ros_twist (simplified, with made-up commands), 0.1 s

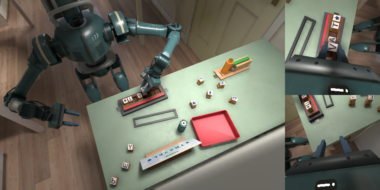R 453 -178 139, 19 64 -74, 96 -28 1, 45. L 416 206 113, 0 -53 -85, -100 0 0, 28. Base. Camera 871 63 884, -48 14 -87, 39 92 -7

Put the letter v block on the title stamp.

right_twist: {linear: {x: 0.000, y: 0.000, z: 0.000}, angular: {x: 0.00, y: 0.00, z: 0.00}}
right_gripper: {position: 0.045}
left_twist: {linear: {x: 0.001, y: 0.006, z: -0.026}, angular: {x: 0.00, y: 0.00, z: 0.00}}
left_gripper: {position: 0.021}
cmd_vel: {linear: {x: 0.000, y: 0.000}, angular: {z: 0.00}}
